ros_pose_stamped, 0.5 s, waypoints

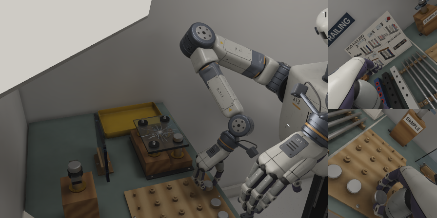R 417 -36 847, 0 0 -100, 100 3 0, 26, tips 15 26 124, 24 66 126, 6 68 125, -10 43 56, -22 42 51. L 460 306 1137, 0 0 -100, -100 0 0, 96, tips 15 12 123, 21 -106 124, 4 -106 125, -13 -107 122, -28 -104 102. Base. Camera 798 692 1596, -26 -83 -50, -96 30 0
right_pose: {position: {x: 0.4175, y: -0.0363, z: 0.8467}, orientation: {x: -0.697, y: -0.717, z: 0.000, w: 0.001}}
right_gripper: {position: 0.0262}
right_thumb: {thumb_x: 0.0152, thumb_y: 0.0257, thumb_z: 0.1239}
right_index: {index_x: 0.0240, index_y: 0.0663, index_z: 0.1257}
right_middle: {middle_x: 0.0064, middle_y: 0.0675, middle_z: 0.1251}
right_ring: {ring_x: -0.0102, ring_y: 0.0428, ring_z: 0.0561}
right_little: {little_x: -0.0217, little_y: 0.0417, little_z: 0.0512}
left_pose: {position: {x: 0.4598, y: 0.3058, z: 1.1368}, orientation: {x: 0.707, y: -0.707, z: 0.000, w: 0.000}}
left_gripper: {position: 0.0960}
left_thumb: {thumb_x: 0.0151, thumb_y: 0.0120, thumb_z: 0.1231}
left_index: {index_x: 0.0211, index_y: -0.1057, index_z: 0.1242}
left_middle: {middle_x: 0.0040, middle_y: -0.1062, middle_z: 0.1253}
left_ring: {ring_x: -0.0125, ring_y: -0.1069, ring_z: 0.1215}
left_little: {little_x: -0.0281, little_y: -0.1044, little_z: 0.1022}
base: {forward: 0.0000, left: 0.0000, turn_left: 0.000}

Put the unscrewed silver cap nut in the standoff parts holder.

right_pose: {position: {x: 0.4167, y: -0.0357, z: 0.8253}, orientation: {x: -0.700, y: -0.715, z: 0.002, w: 0.001}}
right_gripper: {position: 0.0268}
right_thumb: {thumb_x: 0.0152, thumb_y: 0.0236, thumb_z: 0.1239}
right_index: {index_x: 0.0241, index_y: 0.0684, index_z: 0.1258}
right_middle: {middle_x: 0.0064, middle_y: 0.0696, middle_z: 0.1253}
right_ring: {ring_x: -0.0105, ring_y: 0.0422, ring_z: 0.0556}
right_little: {little_x: -0.0213, little_y: 0.0417, little_z: 0.0511}
left_pose: {position: {x: 0.4596, y: 0.3056, z: 1.1369}, orientation: {x: 0.707, y: -0.707, z: 0.000, w: 0.000}}
base: {forward: 0.0000, left: 0.0002, turn_left: 0.000}
